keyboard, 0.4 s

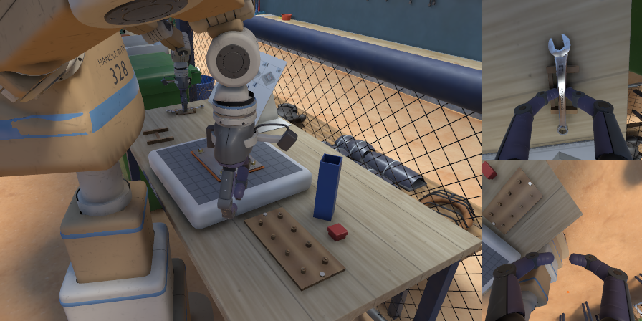R -10 342 453, 0 100 0, -24 0 -97, 21, tips 0 -19 130, 0 19 131. L -252 578 1478, 1 100 -3, -28 3 96, 8, tips 0 13 145, 0 -12 146. Base. Camera 599, 0 50 87, 100 1 0

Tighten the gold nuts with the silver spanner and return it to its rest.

L> d1 r24 s2 q1 x8
